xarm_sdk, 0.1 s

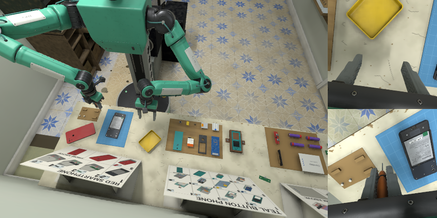R 462 -86 927, 11 3 -99, 32 95 6, 15. L 487 204 909, 29 -1 -96, -3 -100 0, 71. Base. Camera 877 368 1751, -48 -8 -88, -14 99 -2
right.set_servo_cartesian([461.7, -85.8, 926.9, 176.4, 5.5, 161.1])
right.set_gripper_position(113)
left.set_servo_cartesian([487.1, 204.1, 909.3, 179.9, -17.1, -1.7])
left.set_gripper_position(551)
base.move(0.0, 0.0, 0.0)

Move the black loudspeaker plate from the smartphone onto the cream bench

right.set_servo_cartesian([463.8, -110.5, 932.2, 172.4, 4.8, 133.7])
right.set_gripper_position(0)
left.set_servo_cartesian([478.1, 149.2, 894.6, 179.8, -12.4, -2.7])
